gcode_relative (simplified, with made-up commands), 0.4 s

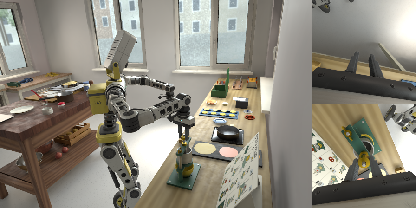R 397 -407 245, 0 0 -100, -62 78 0, 29. L 450 221 127, 0 0 -100, 52 86 0, 28. Base. Camera 148 -1381 807, 11 93 -35, 99 -14 -6

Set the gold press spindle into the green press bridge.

T1 G91 G1 X0.0 Y-0.1 Z-0.4 A-0.5 B0.0 C47.1 S44.0
